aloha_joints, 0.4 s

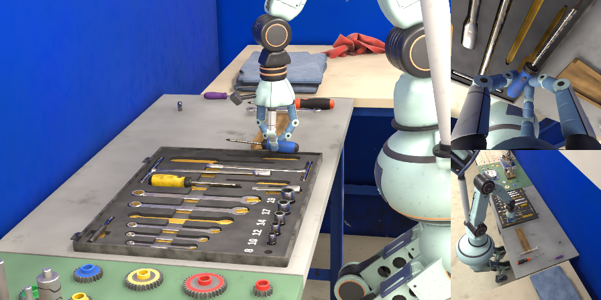R joints -21 6 137 -7 28 116, 266 113 849, -2 0 -100, 1 -100 0, 15, tips 0 -23 146, 7 10 142, -5 10 141. Torso joints 197. Base. Camera -21 1704 1423, 23 -91 -34, -97 -23 -5
[-0.366, 0.104, 2.396, -0.117, 0.488, 2.029, 0.11, 0.000, -0.023, 0.146, 0.007, 0.010, 0.142, -0.005, 0.010, 0.141, 0.197, 0.000, 0.000, 0.000]

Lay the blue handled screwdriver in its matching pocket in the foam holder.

[-0.350, 0.167, 2.377, -0.087, 0.479, 1.984, 0.00, 0.000, -0.015, 0.143, 0.003, 0.006, 0.139, -0.003, 0.005, 0.139, 0.197, 0.000, 0.000, 0.000]
